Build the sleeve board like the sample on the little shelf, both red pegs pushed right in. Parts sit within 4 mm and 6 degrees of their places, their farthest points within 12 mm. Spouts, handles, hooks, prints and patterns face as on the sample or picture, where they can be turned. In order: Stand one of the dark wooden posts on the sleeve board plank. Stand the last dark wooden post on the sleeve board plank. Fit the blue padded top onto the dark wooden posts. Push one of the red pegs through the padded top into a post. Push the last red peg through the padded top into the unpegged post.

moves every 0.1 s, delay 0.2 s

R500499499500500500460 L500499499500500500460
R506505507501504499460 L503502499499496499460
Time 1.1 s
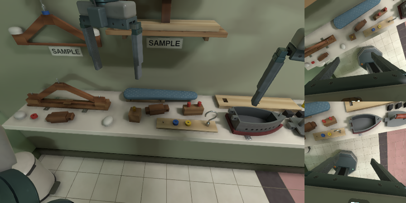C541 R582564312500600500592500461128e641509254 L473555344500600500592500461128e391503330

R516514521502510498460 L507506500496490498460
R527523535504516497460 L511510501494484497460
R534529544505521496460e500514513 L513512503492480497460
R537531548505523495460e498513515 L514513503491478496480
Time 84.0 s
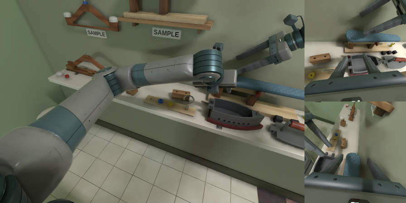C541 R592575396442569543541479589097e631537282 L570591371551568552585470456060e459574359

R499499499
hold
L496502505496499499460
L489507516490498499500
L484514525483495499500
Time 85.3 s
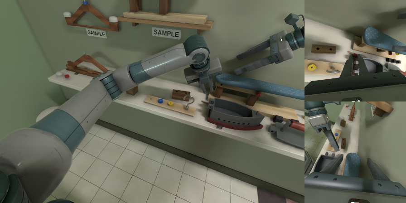C541 R593575396442569543541479589097e631537282 L564602385543585530590456495020e457579359

L499514506483481501500
L499514506483481501500
L500514505483481501500
L501515505483481501500
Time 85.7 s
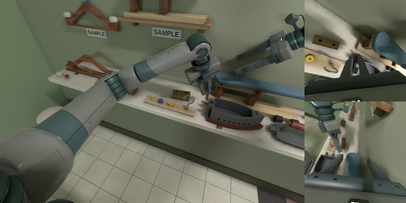C541 R593575396442569543541479589097e631537282 L564607387538590522589458518020e461579358

L501516505483481501500
L502516504483481501500
L502517504483481501500
L503517504483481501500
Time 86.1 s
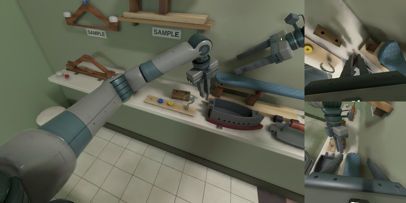C541 R593575396442569543541479589097e631537282 L564612389533594512583466544020e466579357

L503518504483481501500
L504517504484482501500
L503515504486484501500
L502511502489488500500
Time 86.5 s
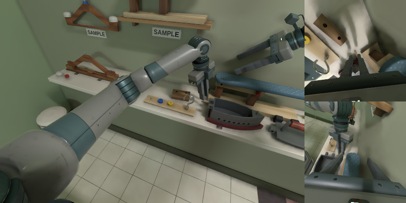C541 R593575396442569543541479589097e631537282 L566618391530595500571477566020e472581355

hold
hold
L499500499500499500500
hold
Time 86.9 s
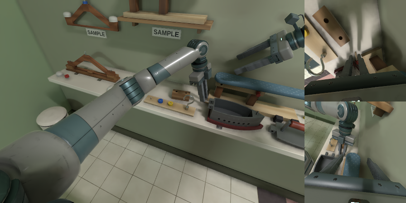C541 R593575396442569543541479589097e631536282 L566621392531595492562486577020e476581354

hold
L502504499497500502497
L505509499493501503500
L507512499491501504500
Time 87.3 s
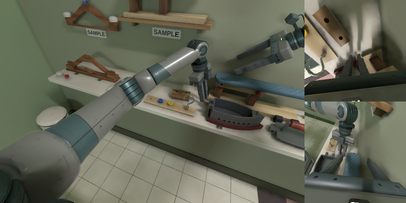C541 R593575396442569543541479589097e631537282 L566622392530595492562486577020e476582354

L506512498491501504500
L504509497493500503500
L502505497495500502500
hold
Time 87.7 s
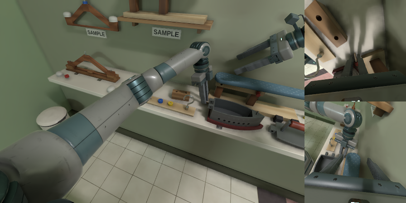C541 R593575396442569543541479589097e631537282 L569626392526595483563497578017e483579352

L500501499499500501483
R499499499
hold
L499501498
